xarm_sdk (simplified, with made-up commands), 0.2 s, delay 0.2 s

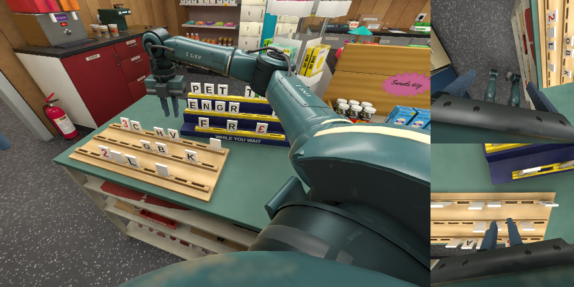R 558 -291 167, 0 0 -100, -76 -66 0, 22. L 448 106 307, 0 0 -100, 0 -100 0, 110. Base. Head -43 41. Camera 91 -57 469, 55 -51 -66, -68 -73 0
right.set_servo_cartesian([558.2, -290.8, 166.7, 179.7, -0.1, -49.0])
right.set_gripper_position(169)
left.set_servo_cartesian([447.8, 106.3, 306.9, 180.0, -0.1, 0.0])
left.set_gripper_position(850)
base.move(0.0, 0.0, 0.0)
head.move(-43.0, 41.4)

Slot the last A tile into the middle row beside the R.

right.set_servo_cartesian([588.1, -176.1, 167.0, 180.0, -0.2, -5.0])
left.set_servo_cartesian([447.8, 106.4, 306.6, 180.0, -0.1, -0.1])
base.move(0.2, 0.1, 0.0)
